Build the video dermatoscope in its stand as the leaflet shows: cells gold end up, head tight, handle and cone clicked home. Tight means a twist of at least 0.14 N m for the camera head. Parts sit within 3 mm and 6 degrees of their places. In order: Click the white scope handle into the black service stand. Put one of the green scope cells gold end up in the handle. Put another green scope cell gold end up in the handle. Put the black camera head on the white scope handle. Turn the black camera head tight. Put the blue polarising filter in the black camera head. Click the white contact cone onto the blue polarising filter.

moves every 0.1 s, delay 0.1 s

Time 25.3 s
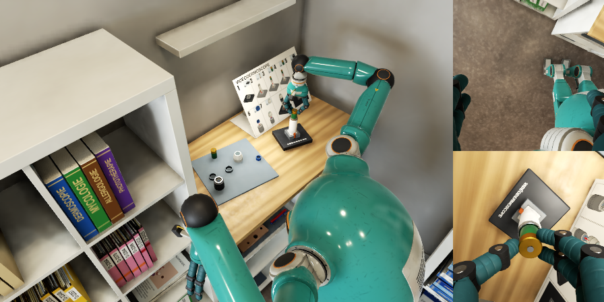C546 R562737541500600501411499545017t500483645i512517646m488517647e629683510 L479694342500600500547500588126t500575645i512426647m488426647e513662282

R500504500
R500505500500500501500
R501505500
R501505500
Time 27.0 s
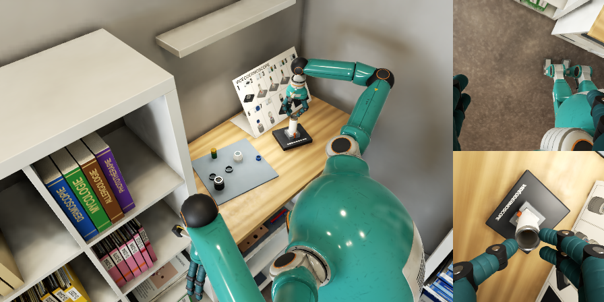C546 R560739540499600501411499545024t500479645i512520647m488520647e629683510 L479694342500600500547500588126t500575645i512426647m488426647e513662282

R459501488
R452508486500500499500
R450512485
R450512485
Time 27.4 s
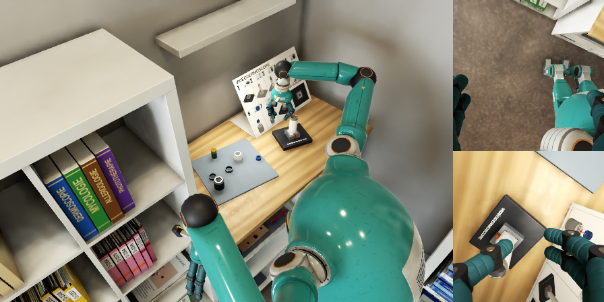C546 R541740535500600501411500545034t500474645i512525647m488525647e617686518 L479694342500600500547500588126t500575645i512426647m488426647e513662282

R451512485
R451512485
R450511485e452509508
R450511485
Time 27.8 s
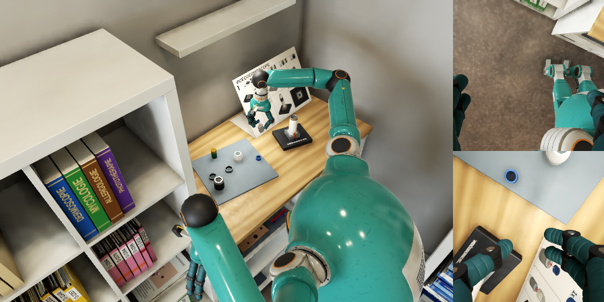C546 R519746529500600501411500545034t500474645i512525647m488526647e596692526 L479694342500600500547500588126t500575645i512426647m488426647e513662282

R450511485
R451512486499500500500
R451511486
R451511485
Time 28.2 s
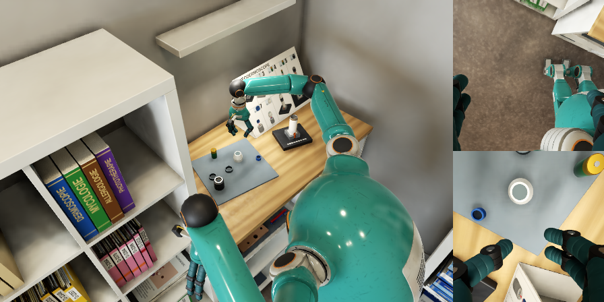C546 R497751523501600500411501545034t500474645i512525647m488526647e574697526 L479694342500600500547500588126t500575645i512426647m488426647e513662282

R452511485
R456510487
R462509489
R472507492
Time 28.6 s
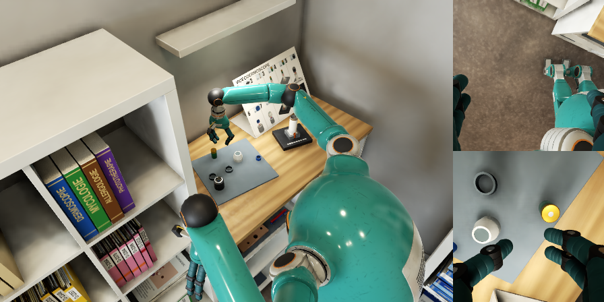C546 R477755516501600500411501545034t500474645i512525647m488526647e552702521 L479694342500600500547500588126t500575645i512426647m488426647e513662282

R481504494
R490502497
hold
hold
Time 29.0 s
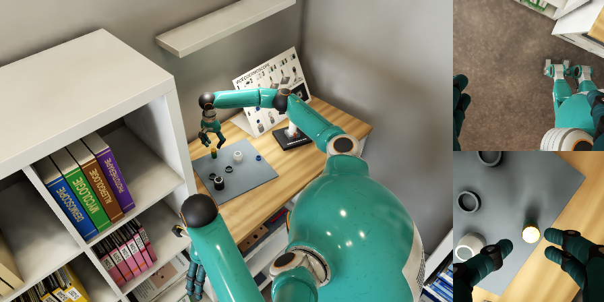C546 R469757514501600500411501546034t500474645i512525647m488526647e543703516 L479694342500600500547500588126t500575645i512426647m488426647e513662282

R500500500
R500501500
R500505501
R500511501e502502501
R500516501e501504501
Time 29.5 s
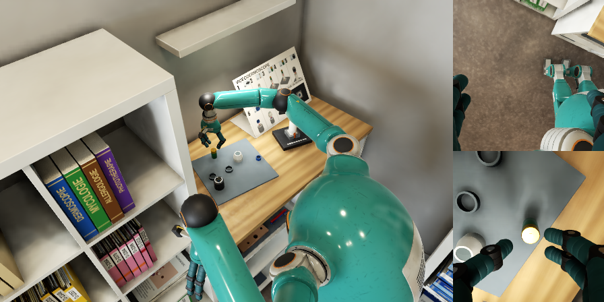C546 R469758515500600500411500545034t500474645i512525647m488526647e544704516 L479694342500600500547500588126t500575645i512426647m488426647e513662282

R499517501e500505500
R499514501e501507500
R500510500e500505500
R501506500
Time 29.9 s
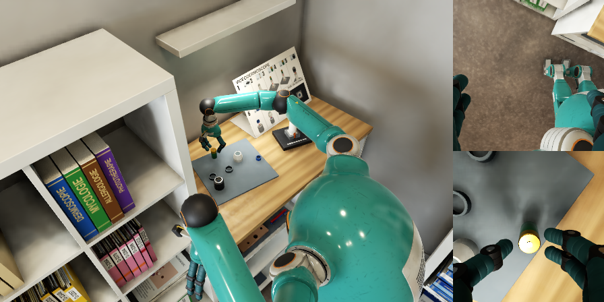C546 R469765515500600500411500545034t500474645i512525647m488526647e543706516 L479694342500600500547500588126t500575645i512426647m488426647e513662282

R500501500
hold
hold
Rt500504500i500496500m500495500
Ri500495500m500494500
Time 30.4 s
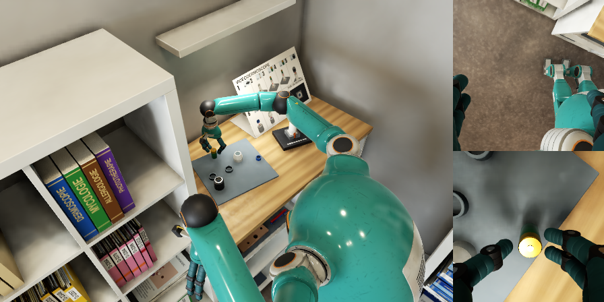C546 R469766515500600500411500545034t500474645i512525647m488526647e544707516 L479694342500600500547500588126t500575645i512426647m488426647e513662282

Rt500504500
Rt500504500i500495500m500494500
Rt500504500i500495500m500494500
Rt500504500i500495500m500494500
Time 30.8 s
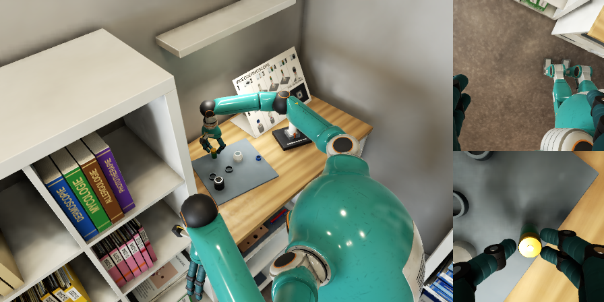C546 R469766515500600500411500545025t500478645i512520647m488520647e544707516 L479694342500600500547500588126t500575645i512426647m488426647e513662282

Rt500504500i500495500m500494499
Rt500501500i500499500m500498499
Rt500505498i500496498m500496498
Rt500509496i500494497m500493497
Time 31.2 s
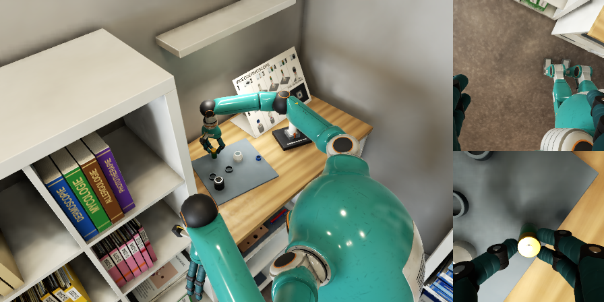C546 R469766515500600500411500545019t500480646i512517647m488516647e544707516 L479694342500600500547500588126t500575645i512426647m488426647e513662282

Rt500511496i500492497m500492497
Rm500492497
hold
hold
R502491501
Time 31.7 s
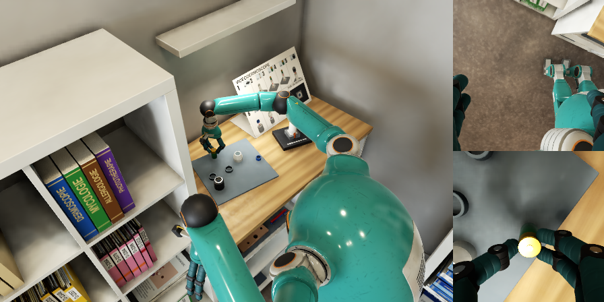C546 R469766515500600500411500545017t500482645i512517646m488515646e544707516 L479694342500600500547500588126t500575645i512426647m488426647e513662282

R507481502
R519474505
R531472509
R540475512
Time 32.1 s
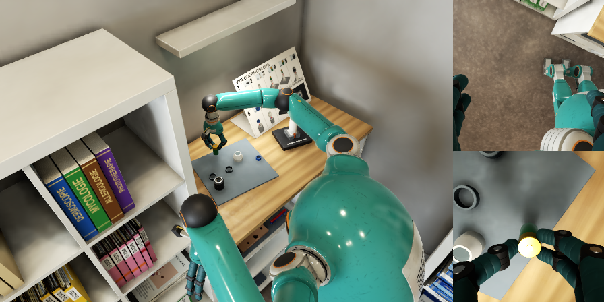C546 R473759516500600500411500545017t500482645i512517646m488515646e548703518 L479694342500600500547500588126t500575645i512426647m488426647e513662282

R544480513
R547484514
R547484514
R547484514
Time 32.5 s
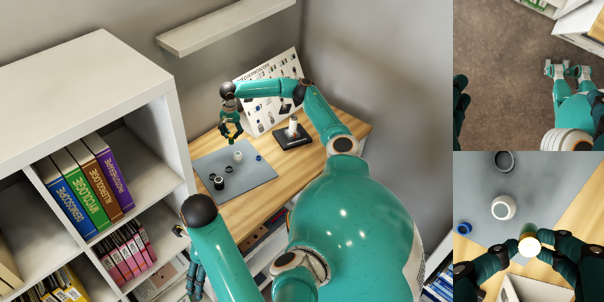C546 R492750522500600500411500545017t500482645i512517646m488515646e567698525 L479694342500600500547500588126t500575645i512426647m488426647e513662282

R547484514
R547485514
R547485513
R546484513
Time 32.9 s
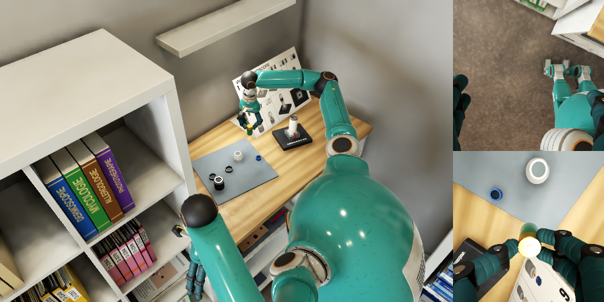C546 R513743528500600500411500545017t500482645i512517646m488515646e588693527 L479694342500600500547500588126t500575645i512426647m488426647e513662282

R546484514500500500500
R547484514
R547484514
R546485514
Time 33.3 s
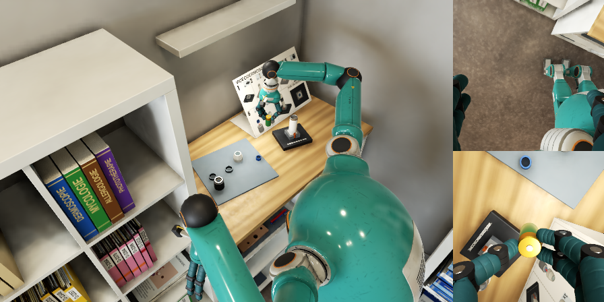C546 R534736534499600500411499545017t500482645i512517646m488515646e608688522 L479694342500600500547500588126t500575645i512426647m488426647e513662282

R545486514e536494482
R540490512e530498484
R533494510
R523501507
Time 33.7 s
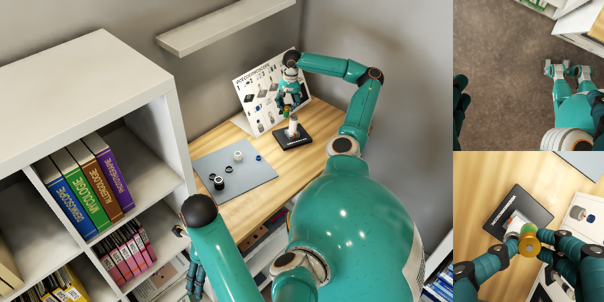C546 R554730539499600500411499545017t500482645i512517646m488515646e624684514 L479694342500600500547500588126t500575645i512426647m488426647e513662282

R514506504
R506505502
hold
R500500500
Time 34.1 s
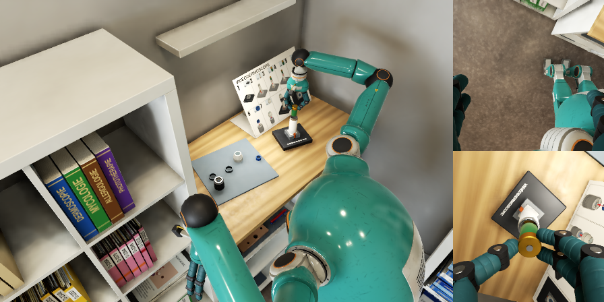C546 R561731541500600500411500545017t500482645i512517646m488515646e629684511 L479694342500600500547500588126t500575645i512426647m488426647e513662282

hold
R500500500
R500501500
R500503500
R501503501499500500500
R501503501
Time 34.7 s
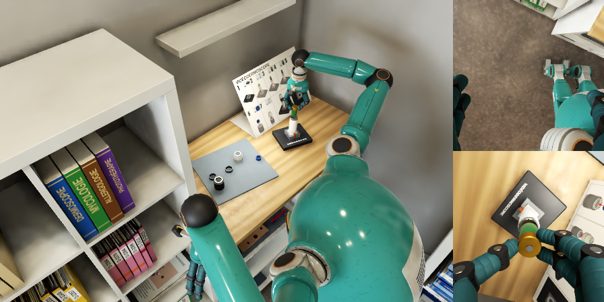C546 R561732541500600500411500545017t500482645i512517646m488515646e629684511 L479694342500600500547500588126t500575645i512426647m488426647e513662282

R500504500
R500505500
R500505500
R500505500
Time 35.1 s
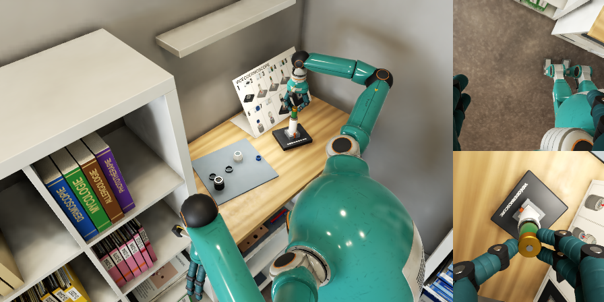C546 R562734542500600499411500545017t500482645i512517646m488515646e629683511 L479694342500600500547500588126t500575645i512426647m488426647e513662282

R500504500
R500504500
R500505499
R500505499
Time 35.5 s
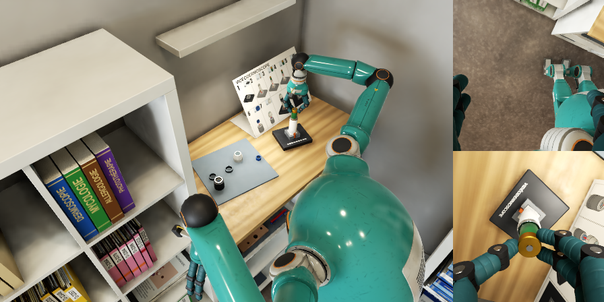C546 R562736542500600499411500545017t500482645i512517646m488515646e629683510 L479694342500600500547500588126t500575645i512426647m488426647e513662282

R500505500
R500505500
R500504500
R500504500
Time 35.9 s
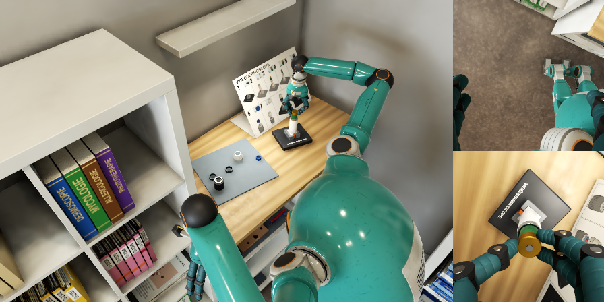C546 R562738541500600499411500545017t500482645i512517646m488515646e629683510 L479694342500600500547500588126t500575645i512426647m488426647e513662282

R500505500
R500505500
R500505500
R500504500
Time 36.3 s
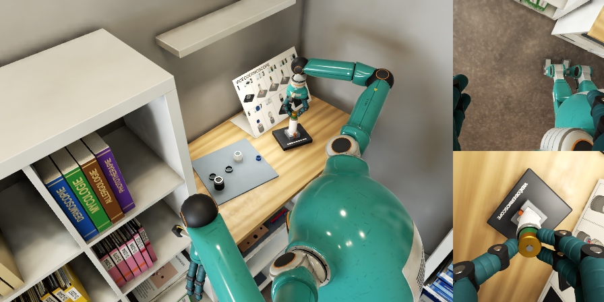C546 R562740541500600499411500545017t500482645i512517646m488515646e629683510 L479694342500600500547500588126t500575645i512426647m488426647e513662282

R500502500
R500501500
hold
hold
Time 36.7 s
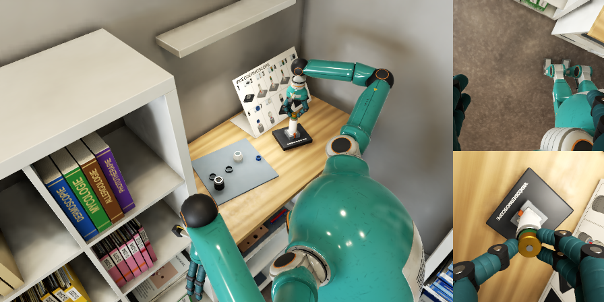C546 R562742541500600499411500545017t500482645i512517646m488515646e629683510 L479694342500600500547500588126t500575645i512426647m488426647e513662282

R500499500t500508497i500494498m500495498
R500497500t500503499i500498499m500498499
R500496500t500499500i500501500m500501500
R499496499t500498500i500502500m500502500
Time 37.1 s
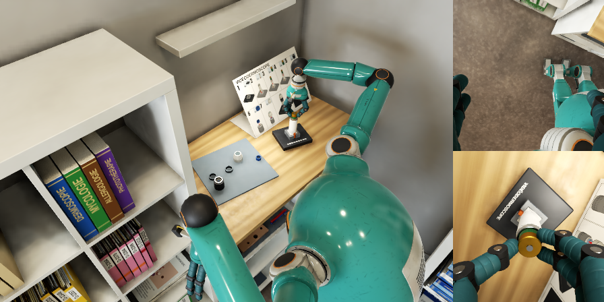C546 R562741541500600499411500545018t500482645i512517646m488516646e629683510 L479694342500600500547500588126t500575645i512426647m488426647e513662282

R495492496500499500500t500497500i500503500m500503500
R488489491500497500500t500496500i500504500m500504500
R477494481500494500500t500488500i500512500m500513500
R466501471500491500500t500486500i500515500m500516500
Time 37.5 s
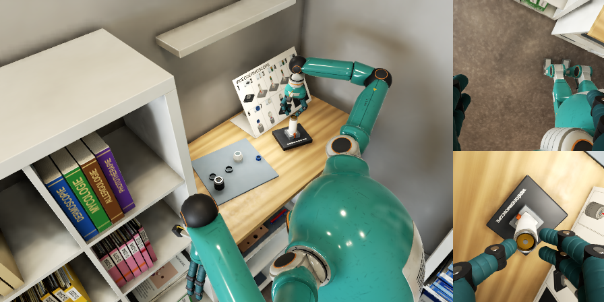C546 R558737538500600499409500543025t500478645i512521646m488519647e628683511 L479694342500600500547500588126t500575645i512426647m488426647e513662282

R461507467500489500500
R459511466500489500500t500494500i500507500
R459512466500490500500
R459511467499490500500
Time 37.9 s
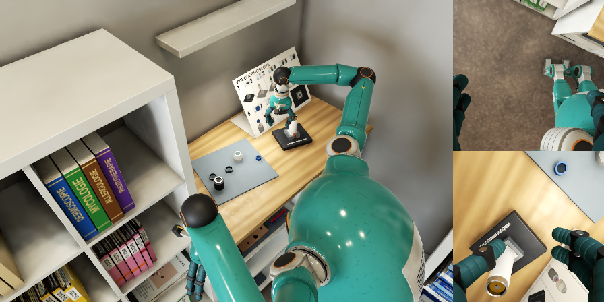C546 R540741524500600500404500527052t500465645i512534647m488534647e616686518 L479694342500600500547500588126t500575645i512426647m488426647e513662282

R459510466499489501500
R459510466500489501500e454507511
R460510466500489500500e451506508
R459510467500489500500
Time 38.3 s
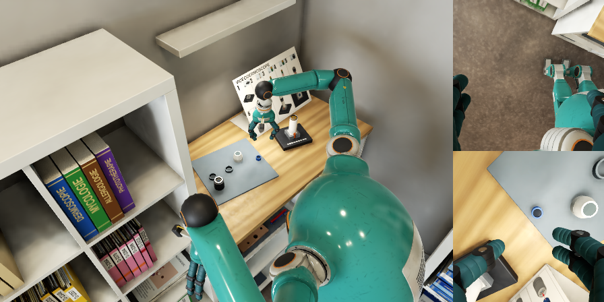C546 R522746509500600500401500511052t500465645i512534647m488535647e597690525 L479694342500600500547500588126t500575645i512426647m488426647e513662282

R459512467500489501500
R459511466500489501500
R459510466500490501500
R460510466500489501500
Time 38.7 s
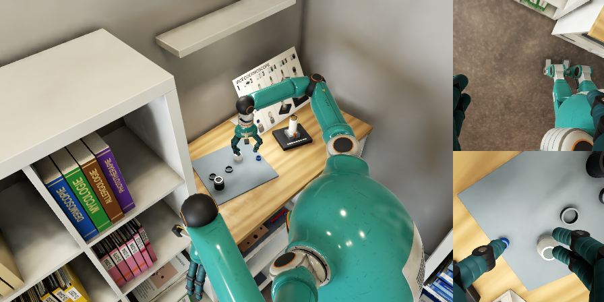C546 R503751494500600500400500494052t500465645i512534647m488535647e573695526 L479694342500600500547500588126t500575645i512426647m488426647e513662282

R460511466500489500500
R460510467500490500500e451507481
R463509470500490501500e459506481
R469508474500491501500e467505482
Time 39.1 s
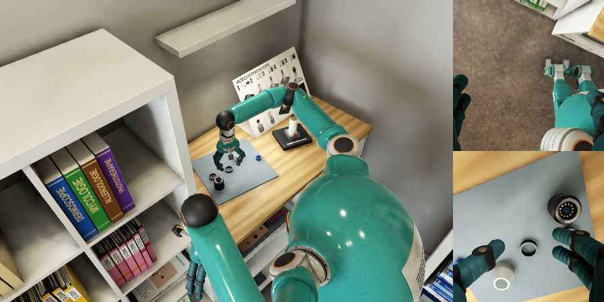C546 R485755479501600500402501478052t500465645i512534647m488535647e551699519 L479694342500600500547500588126t500575645i512426647m488426647e513662282

R476507480500494501500
R483504486500496501500
R492502493
R497500499
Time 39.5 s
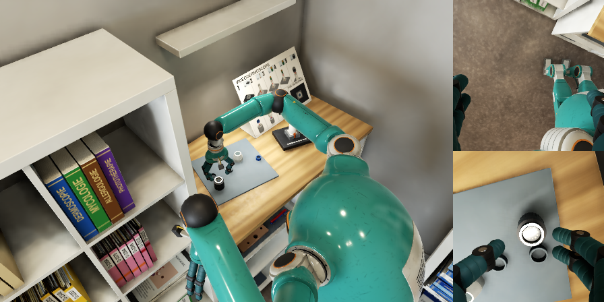C546 R476758471500600500405500469052t500465645i512534647m488535647e538702512 L479694342500600500547500588126t500575645i512426647m488426647e513662282

hold
hold
R500509500
R500519500
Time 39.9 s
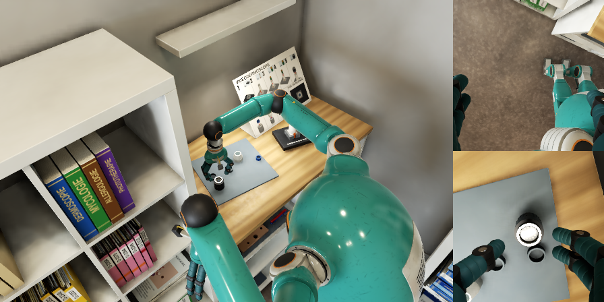C546 R475758471500600500405500470052t500465645i512534647m488535647e538702512 L479694342500600500547500588126t500575645i512426647m488426647e513662282

R500526500
R499528501
R500524500
R500517500
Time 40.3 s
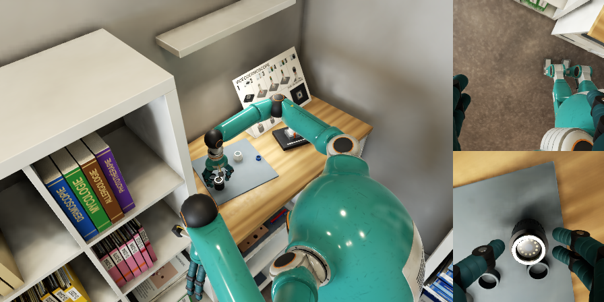C546 R475769472500600500405500470052t500465645i512534647m488535647e538707512 L479694342500600500547500588126t500575645i512426647m488426647e513662282

R500508500
R500502500
hold
hold
Rt500504500i500496500m500496500
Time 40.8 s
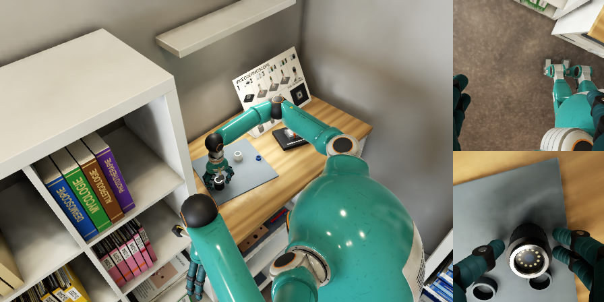C546 R475773472500600500405500470052t500465645i512534647m488535647e537710512 L479694342500600500547500588126t500575645i512426647m488426647e513662282

Rt500505500i500495500m500495500
Rm500495500
Rt500505500i500495500m500495500
Rt500505500i500495500m500495500
Ri500495500m500495500
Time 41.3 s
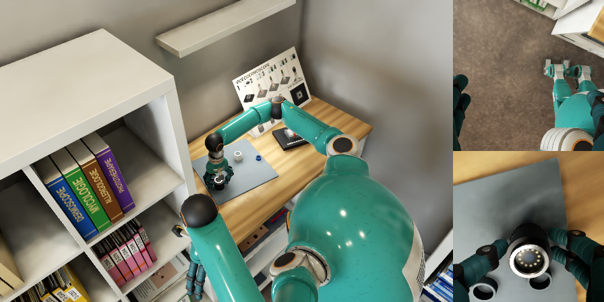C546 R475773472500600500405500470043t500470645i512530647m488530647e537710512 L479694342500600500547500588126t500575645i512426647m488426647e513662282

Rt500499500i500495500m500495500
Rt500501500i500499500m500499500
Rt500504499i500498499m500498499
Rt500509498i500496499m500496499
Rt500510497i500494498m500494498
Rt500509498
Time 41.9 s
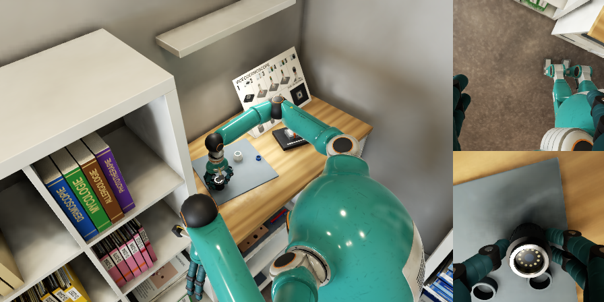C546 R475773472500600500405500470037t500472645i512526647m488526647e537710512 L479694342500600500547500588126t500575645i512426647m488426647e513662282

Ri500493498m500493498
hold
hold
R502490502500498500500t500509498i500494499
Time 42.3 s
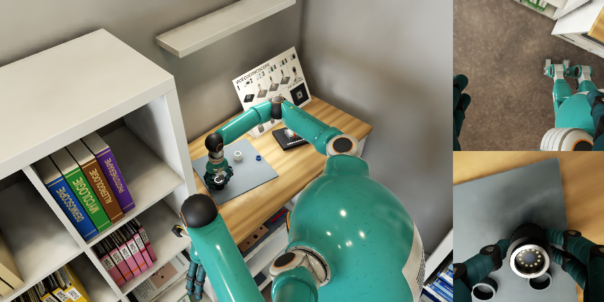C546 R475773472500600500405500470035t500473645i512526646m488526646e537710512 L479694342500600500547500588126t500575645i512426647m488426647e513662282

R506480505500495500500
R513476511500490500500e514484509
R521477517500486500500
R524480520500483500500
